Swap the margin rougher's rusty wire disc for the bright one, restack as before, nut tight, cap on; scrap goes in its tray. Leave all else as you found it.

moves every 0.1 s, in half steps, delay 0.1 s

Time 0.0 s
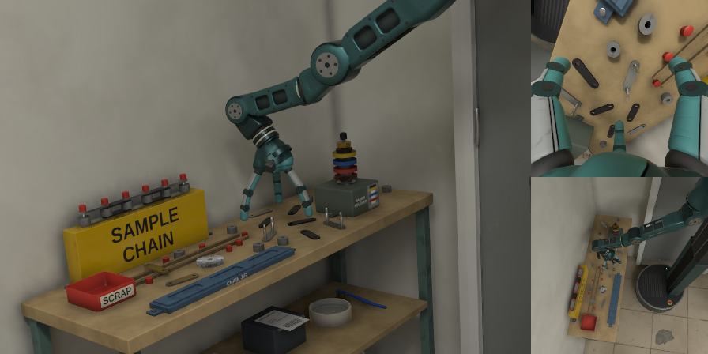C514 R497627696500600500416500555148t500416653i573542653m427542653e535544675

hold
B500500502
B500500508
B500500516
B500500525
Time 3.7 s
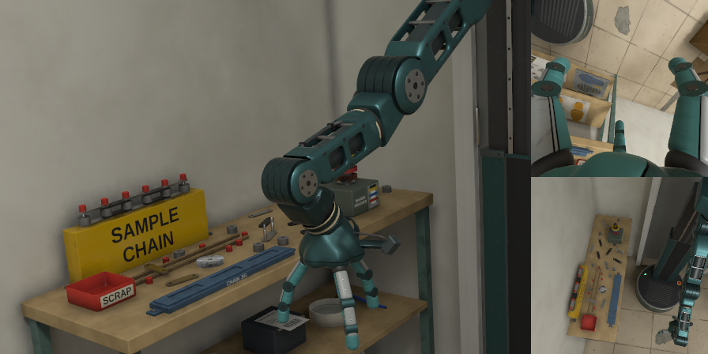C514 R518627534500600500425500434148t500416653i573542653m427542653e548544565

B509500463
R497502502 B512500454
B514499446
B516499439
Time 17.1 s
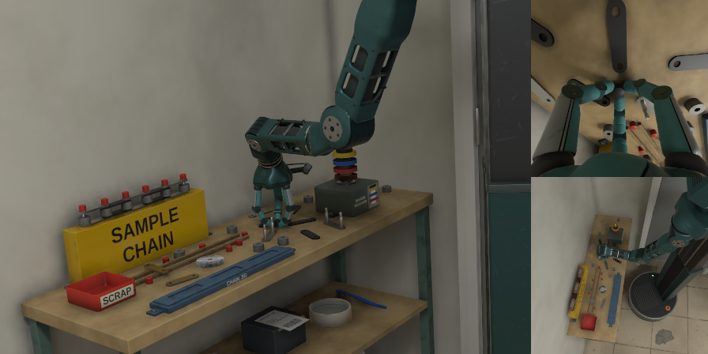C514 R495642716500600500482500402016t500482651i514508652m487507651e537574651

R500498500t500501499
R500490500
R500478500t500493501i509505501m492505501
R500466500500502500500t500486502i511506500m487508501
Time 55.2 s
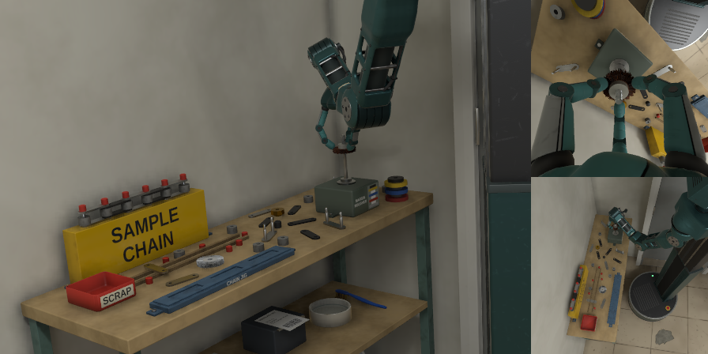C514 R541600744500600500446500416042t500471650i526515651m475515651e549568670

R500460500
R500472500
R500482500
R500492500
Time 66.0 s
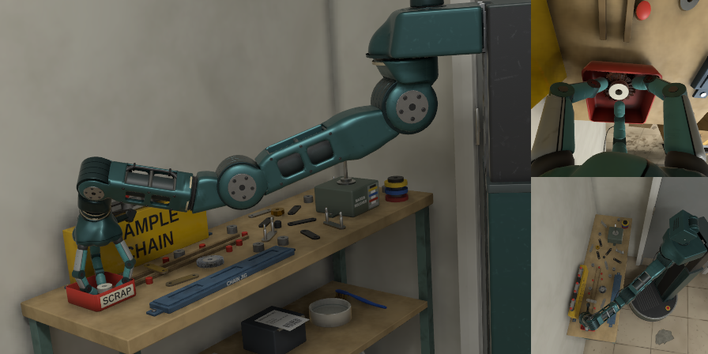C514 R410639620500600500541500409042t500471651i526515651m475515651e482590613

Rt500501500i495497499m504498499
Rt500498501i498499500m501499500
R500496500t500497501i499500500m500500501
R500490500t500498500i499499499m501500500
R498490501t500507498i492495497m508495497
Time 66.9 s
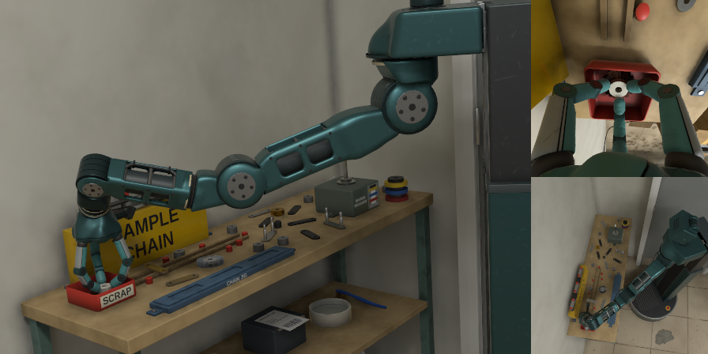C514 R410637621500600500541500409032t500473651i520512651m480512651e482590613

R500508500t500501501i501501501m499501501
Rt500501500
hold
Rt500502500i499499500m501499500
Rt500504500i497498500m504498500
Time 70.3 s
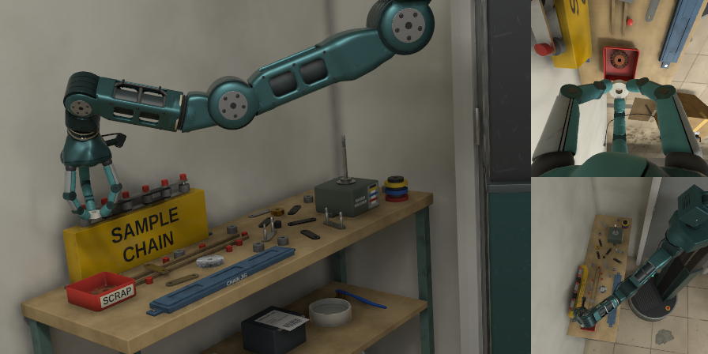C514 R410599621500600500540500409024t500479652i517510652m483510652e481551614

R502456499i493494496m507494496e500454500
R500456500i493494497m507494497e500454500
R500454500i494494497m507494497e500454500
R500454500i494494497m507494497e500454500
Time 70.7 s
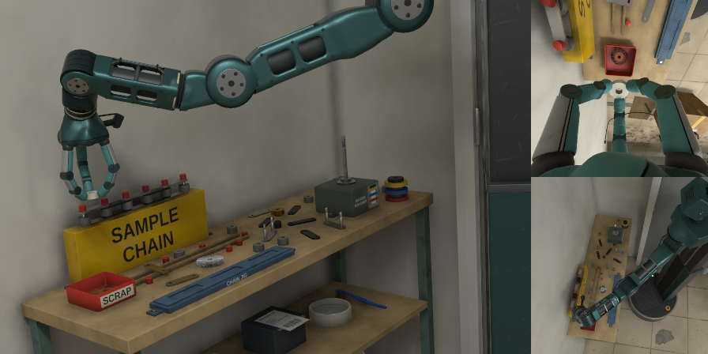C514 R410588620500600500541500409024t500479652i517510652m483510652e482539613

R500454500i493494496m507494496e500454500
R500456500i493494496m507494496e500454500
R500460500i493494496m507494496e500456500
R500468500i494494497m507494497e500458500
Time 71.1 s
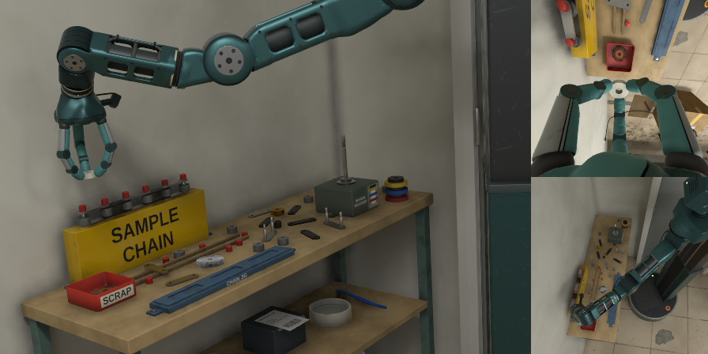C514 R410579620500600500541500409024t500479652i517510652m483510652e482531613

R501478502i494494497m507494497e498472501
R501488502i494494497m507494497e499488498
R500496500i494494497m507494496
Ri494494497m507494496
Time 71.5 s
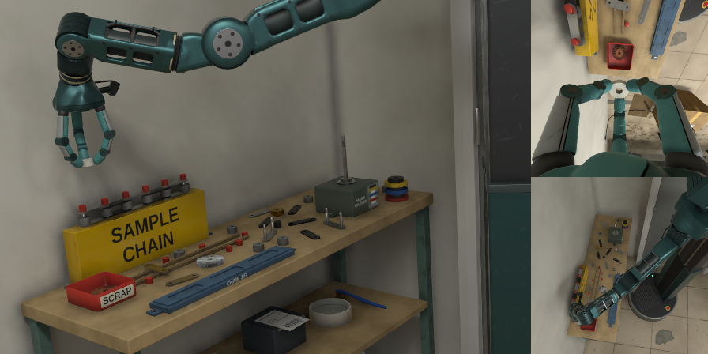C514 R410574621500600500540500409024t500479652i517510652m483510652e482525614

Ri494494497m507494496
Ri494494496m506494496
Ri494494496m506494496
R504500502500502500500i494494497m506494497
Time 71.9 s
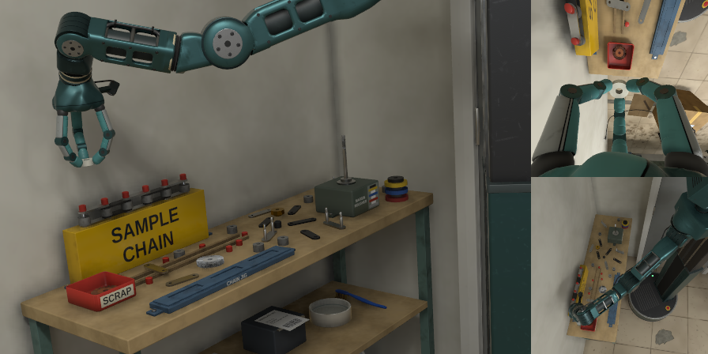C514 R410574620500600500541500409024t500479652i517510652m483510652e482525613

R514506510500504500500i494494497m506494497
R526516522500506500500i494494497m506494497
R543536534500510500500i494494497m507494497
R557556544500516500500i494494497m507494497
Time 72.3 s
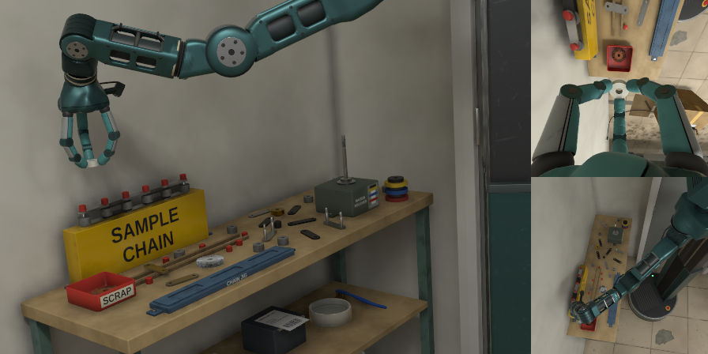C514 R414576624500600500537500407024t500479652i518510652m483510652e486535616

R564570552499518498500t500508496i493493496m507493496
R568574554499518498500i493493497m507493496
R568578554502520499500i493493497m507493496
R567578552502520499500t500508497i493493496m507493496
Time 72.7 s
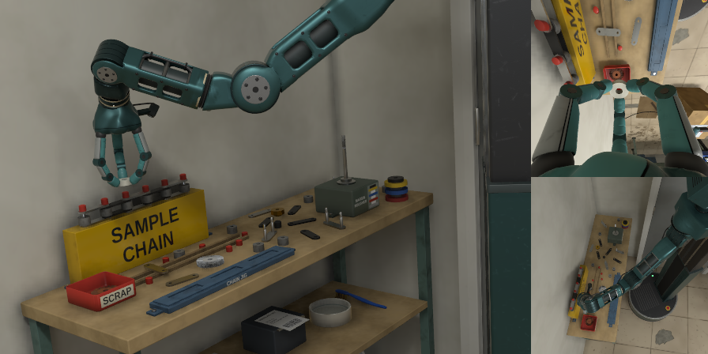C514 R426590633500600499526500403024t500479652i518510652m483510652e494549621

R567578552500520500500i493493496m507493496
R567578552500520500500i493493496m507493496
R567580552502520499500i494493496m507493496
R566578551502520499500i494493496m507493496
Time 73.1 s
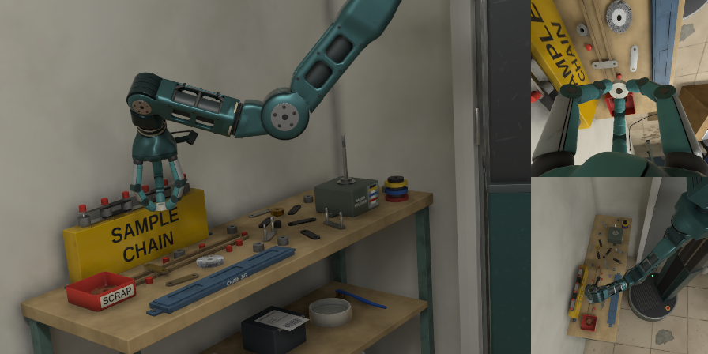C514 R441607645500600500511500401024t500479652i517510652m483510652e507563626

R561574547500518500500i494493496m507493496
R553568542500516500500i494493497m507493496
R542556533500512500500i494493497m507493496
R532544525500510500500i494493497m507493496
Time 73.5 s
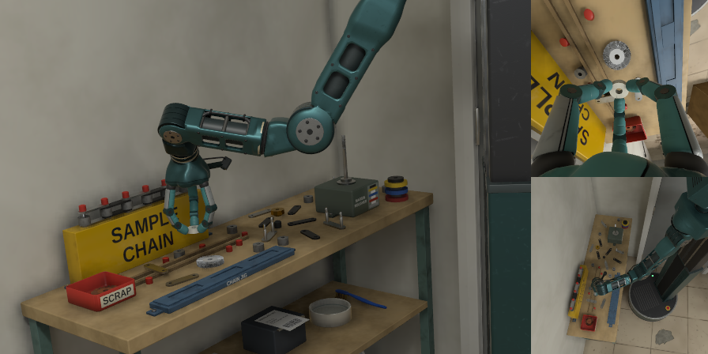C514 R454623655500600500497500400024t500479652i517510651m483510652e519570630

R519530514i493493496m507493496
R509520506500504500500i493493496m507493496
Ri493493496m507493496
Ri493493496m507493496
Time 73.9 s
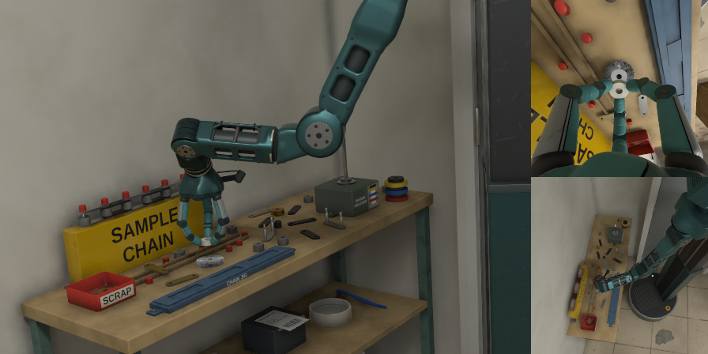C514 R459631659500600500492500400024t500479652i517510652m483510652e523572631

Ri493493496m507493496
Ri493493497m507493496
Ri493493497m507493496
Rt500509496i493493496m507493496
Ri493492496m507493496
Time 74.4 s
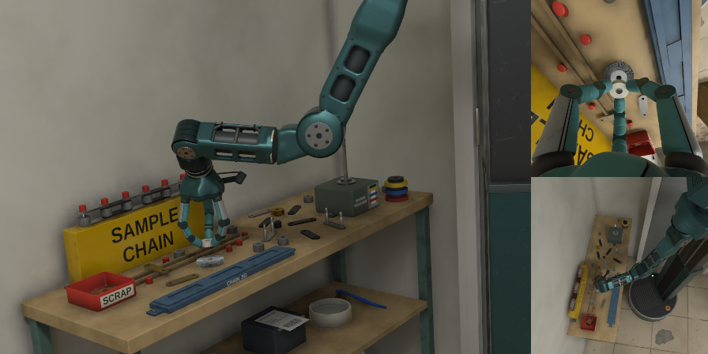C514 R459631659500600500492500400024t500479652i517510652m483510652e523572631

Ri493492496m507493496
R500504500i493493496m507493496
R500514500i493493496m507493496
R501526502i493493496m507493496
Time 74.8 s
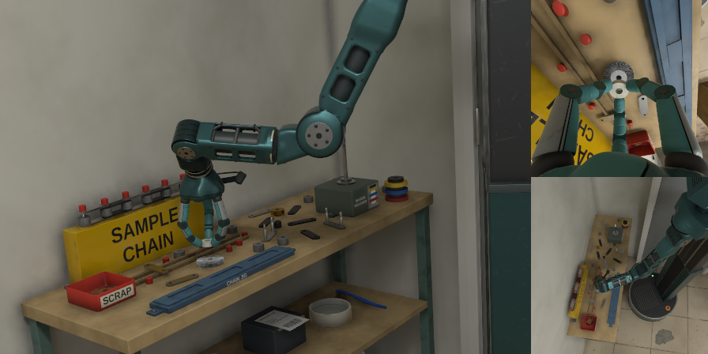C514 R459632659500600500492500400024t500479652i517510652m483510652e523572631

R501532502i493492496m507493496
R500532500i493492496m507493496
R500524500i493492496m507493496
R500514500t500506498i496495498m505495498
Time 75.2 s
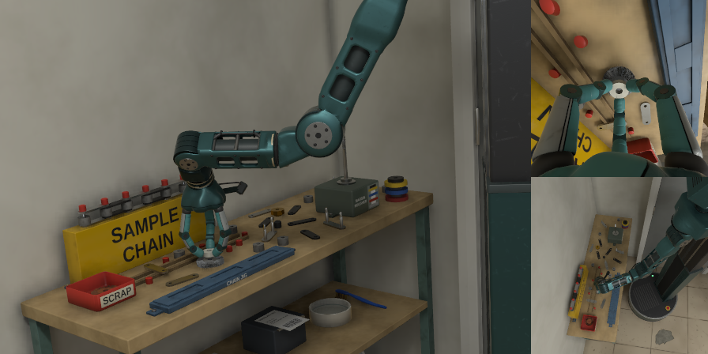C514 R459638659500600500492500400024t500479652i517510652m483510652e522572631

R500506500t500501500i499499500m501499500
Rt500499500i501500500m499500500
Rt500499500i501501500m499501500
Rt500498500i502501500m498501500
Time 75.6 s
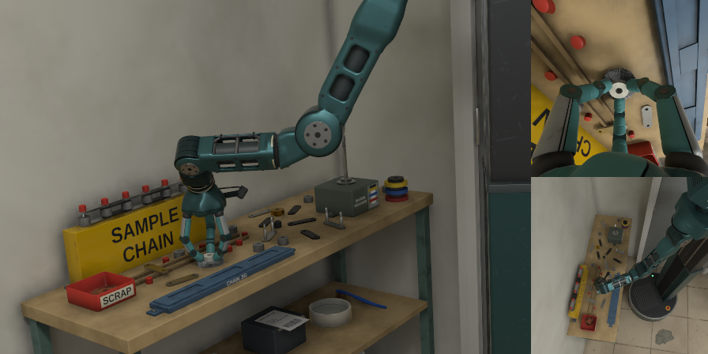C514 R459639659500600500492500400026t500478652i518511652m482510652e522572631

Rt500497500i502501500m497501500
R500502500t500492500i507504500m492505500
Rt500485500i514508500m485508500
Rt500478500i521512500m479512500
Rt500483500i520512500m480511500
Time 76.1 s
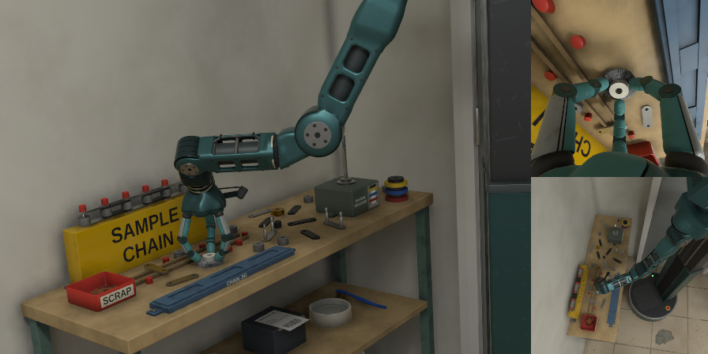C514 R459639659500600500492500400049t500466652i527516652m472516652e522572631

Rt500495500i510506500m493504500
Rt500502500i500500501m501499500
Ri496497500
Ri496498500m503498500
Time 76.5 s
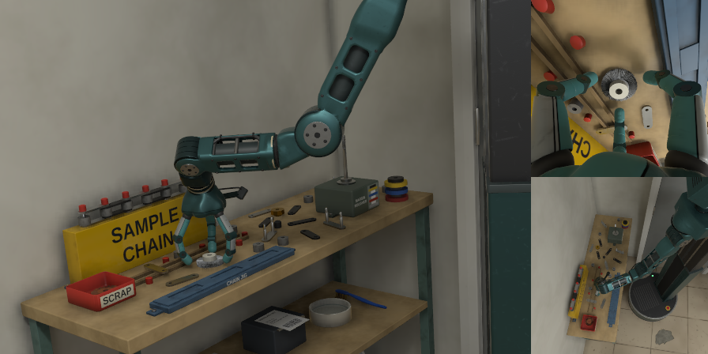C514 R459639659500600500492500400075t500456652i541524652m460523652e522572631

hold
hold
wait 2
R500506500
R500514500
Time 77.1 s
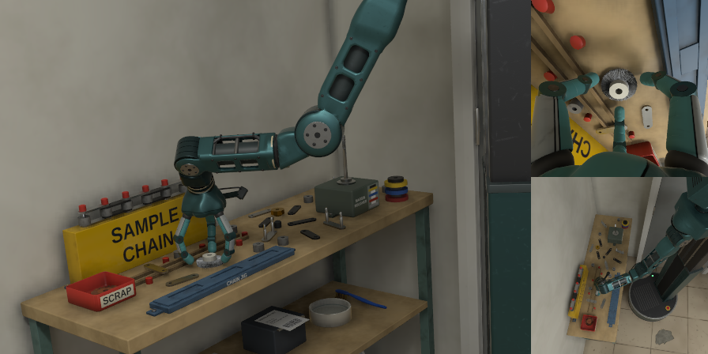C514 R459640659500600500492500400069t500457652i537521652m463521652e522572631

R500514500
R500510500
hold
hold
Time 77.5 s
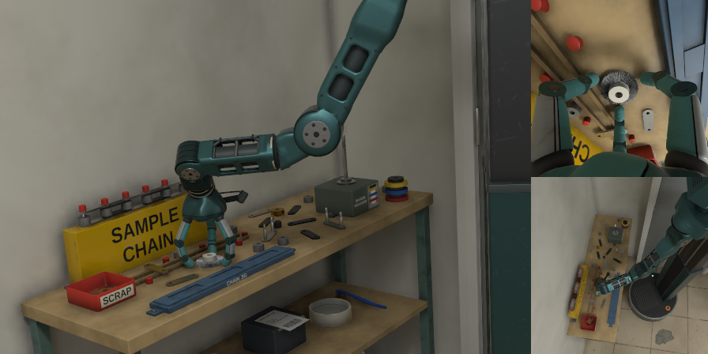C514 R459642659500600500492500400069t500457652i537522652m463521652e521572631

Ri499499501
Rt500504501i496498501m504498501
hold
Rt500505500m504498500
Rt500506500i495497500m505497500
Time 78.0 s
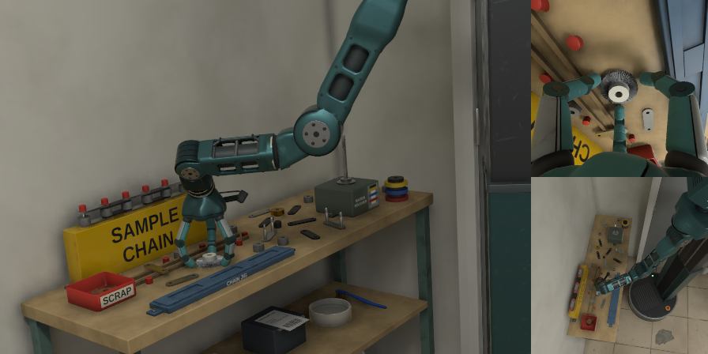C514 R459641659500600500492500400063t500461653i536521653m466520653e521572631

Rt500506500m505497500
Rt500505500i495497500m505497500
Rt500506500i495497500m505497500
Rt500503499i497498499m503498499
Rt500508497i490494497m510494497
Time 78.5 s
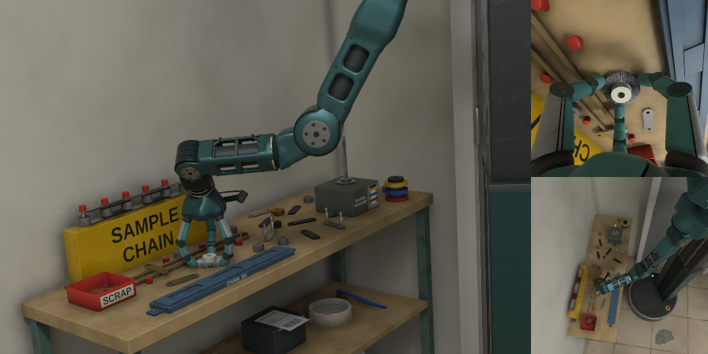C514 R459641659500600500492500400055t500467653i534519653m469518653e521572631

Rt500513496i484491495m516491494
Rt500514495i482490494m518490493
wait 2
R503492501
R504476502
R505454508500502500500
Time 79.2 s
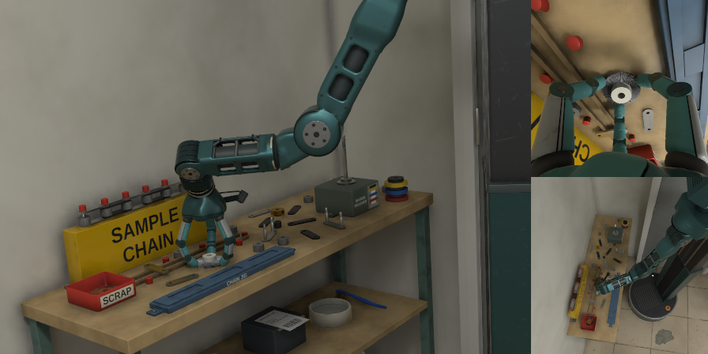C514 R459641659500600500492500400053t500468652i533519652m470517652e522572631

R515440516500506500500
R531438530500508500500
R542440544500508500500
R553442557502510499500
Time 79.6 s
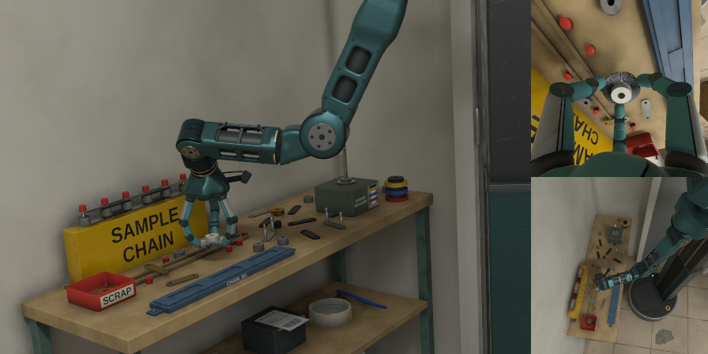C514 R462630663500600500488500401053t500468652i533519652m470517652e525574632

R561446566501512497500
R568452573499512498500
R570456576500512500500
R572460575502512499500
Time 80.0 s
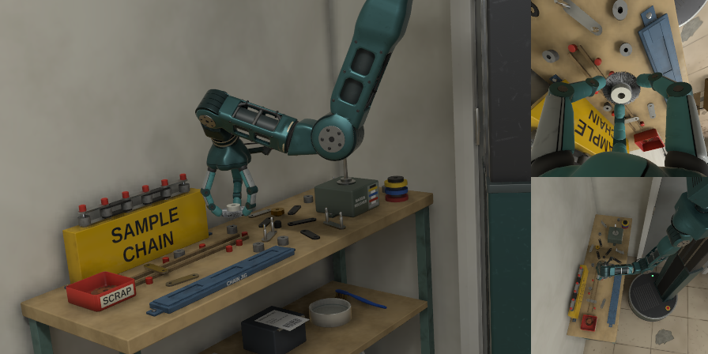C514 R475618676500600500480500402053t500468652i533519652m470517652e532576636

R573462577502510499500
R573464577500510500500
R573466577500512500500
R573466577501512497500
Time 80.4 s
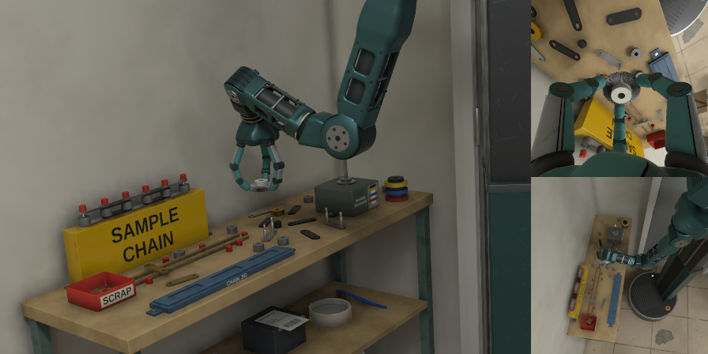C514 R493608695499600500471499404053t500468652i533519652m470517652e538576644

R574466579501512497500
R574466579502512499500
R573466577502512499500
R573466577502512499500
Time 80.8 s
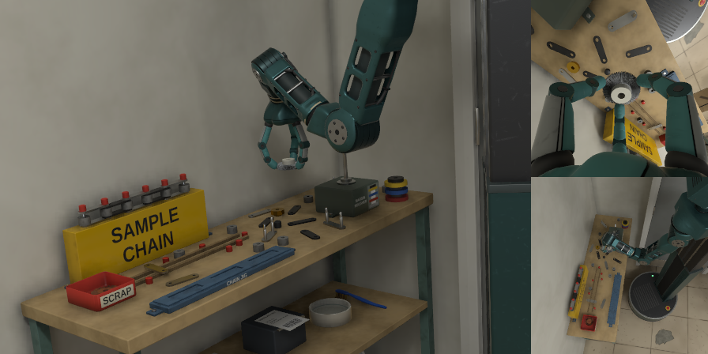C514 R508602710500600499463499407053t500468652i533519652m470517652e540575650

R574468579502512499500
R571470578500510500500
R569470575500510500500
R564474566502510499500
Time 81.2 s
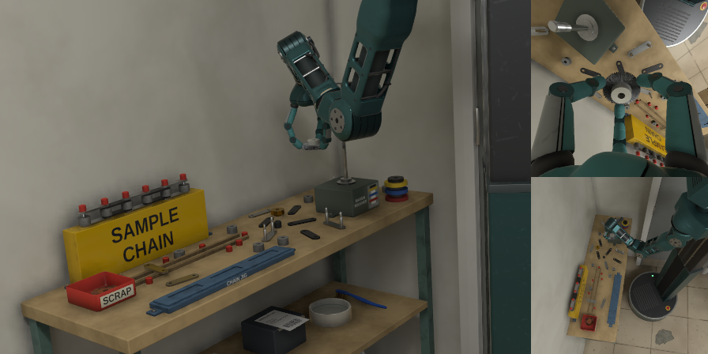C514 R524595727500600499455499411053t500468652i533519652m470517652e542571662

R555478557502510499500
R544484548502508499500
R537488540502506499500
R528496529
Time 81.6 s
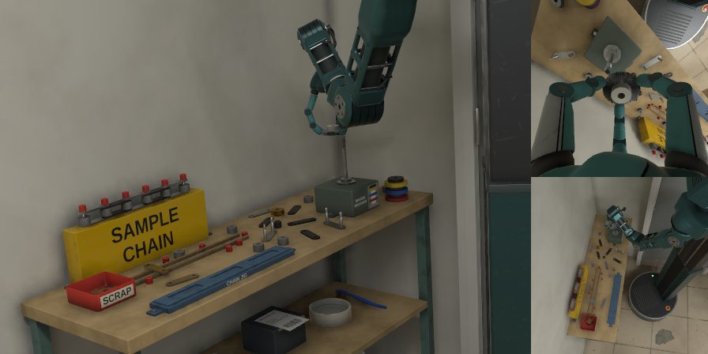C514 R536590740500600500449500414053t500468652i533519652m470517652e546566672

R519502519500502500500
R509508511
R502508503
R499506498
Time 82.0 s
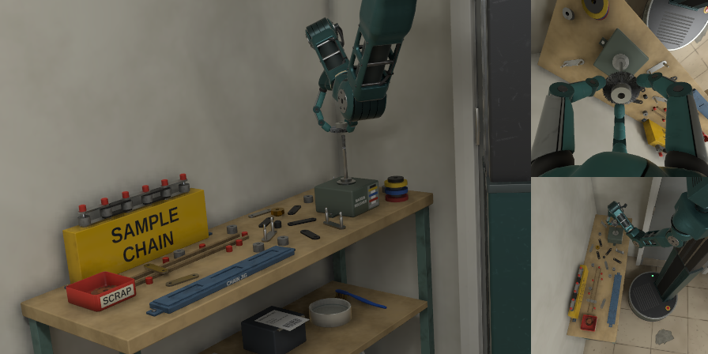C514 R541591745500600499447500415053t500468652i533519652m470517652e547565675

hold
hold
R500500500
hold
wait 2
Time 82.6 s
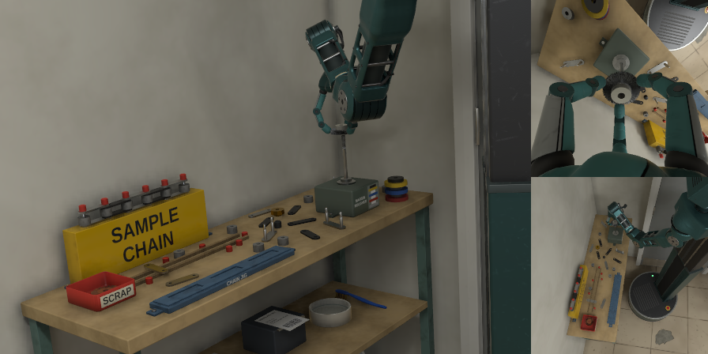C514 R541592745500600500447500415053t500468652i533519652m470517652e547565674

hold
hold
R499498498
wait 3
R502500499
R503502498
R503506498
R502510499
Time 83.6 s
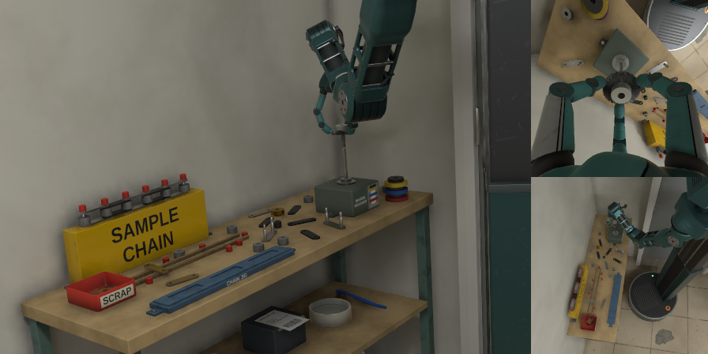C514 R541592745500600500447500415053t500468652i533519652m470517652e548565674

R502510499
R500508500
R499506498
R499502498
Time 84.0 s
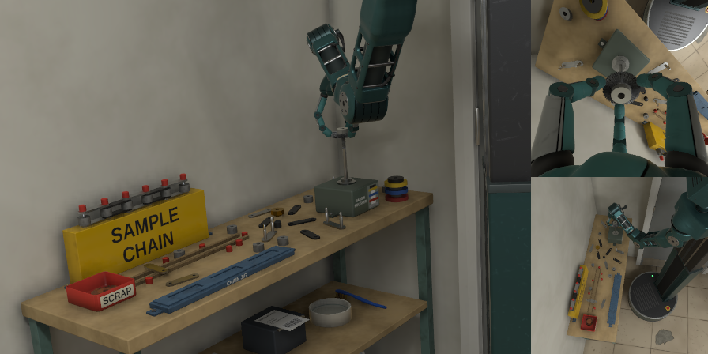C514 R541594745500600500447500415053t500468652i533519652m470517652e548566673

hold
R500498500
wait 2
R500512500i483491495m518491494
R500526500i483491495m518491494
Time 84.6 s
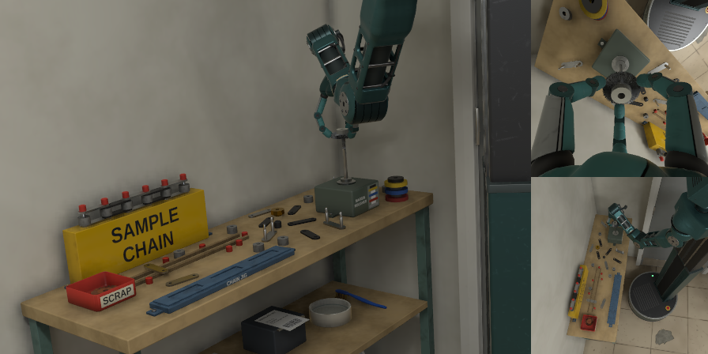C514 R541594745500600500447500415053t500468652i533519652m471517652e548566673

R500532500i482491495m518491494
R500530500i482491495m518491494
R499524498i482491494m518491493
R499516498i482491494m518491493
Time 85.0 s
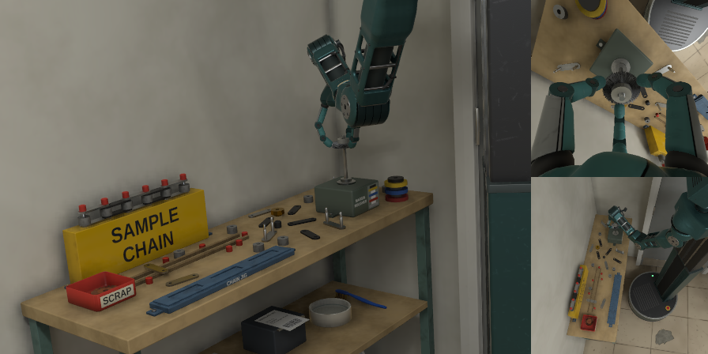C514 R541601745500600500447500415053t500468652i533519652m471517652e548567671

R500508500i482491494m518491493
Ri483491495m518491494
R500506500500502500500i483492495m518491494
Ri483492495m518491494
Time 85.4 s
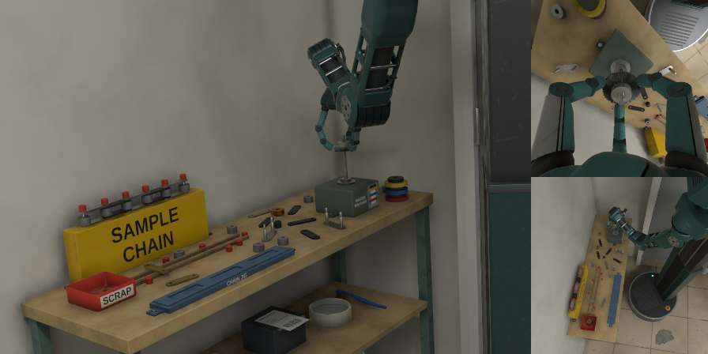C514 R541603745500600500447500415053t500468652i533519652m471517652e549568670

Ri482491494m518491493
Ri482491494m518491493
Ri482491494m518491493
Ri483492495m518491494
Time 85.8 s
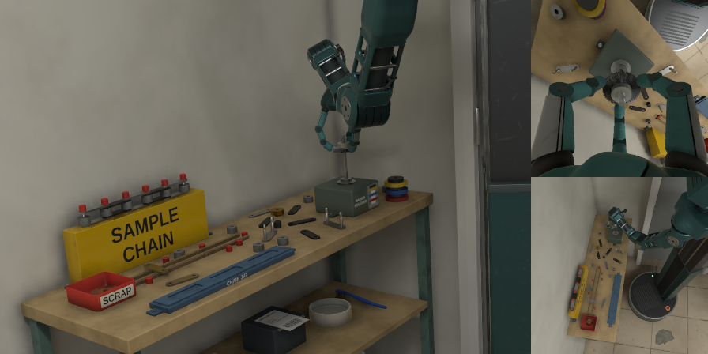C514 R541603745500600500447500415053t500468652i533519652m471517652e549568670

R500512500i483492495m518491494
R500534500i482491494m518491493
R499554498i482491494m518491493
R499568498i482492494m518491493
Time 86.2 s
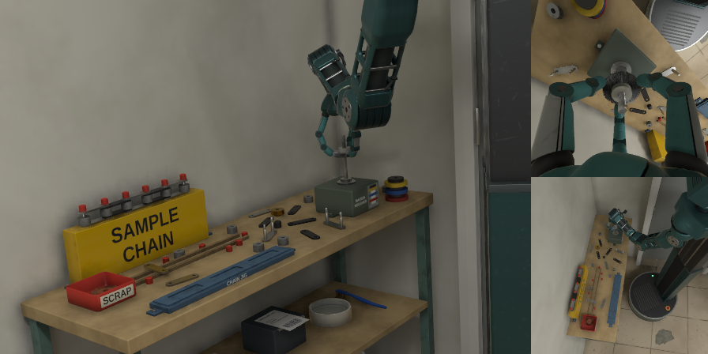C514 R541608745500600500447500415053t500468652i533519652m471517652e549568669

R500564500i482492495m518491494
R500546500i482492495m518492494
R500526500i482491494m518492493
Ri482491494m518492493
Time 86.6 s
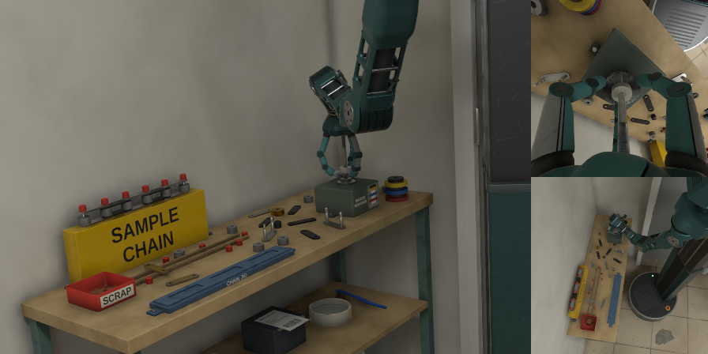C514 R541620745500600500447500415053t500468652i533519652m471517652e550570667

Ri482491494m518492493
Ri482491494m518492493
Ri482491495m518492494
Ri482491495m518492494
Ri482491494m518492493
Ri482491494m518492493
Ri482491494m518492493
Rt500507498i491496497m509496497
Rt500501500i500500501m500500501
Rt500499500i501500500m499500500
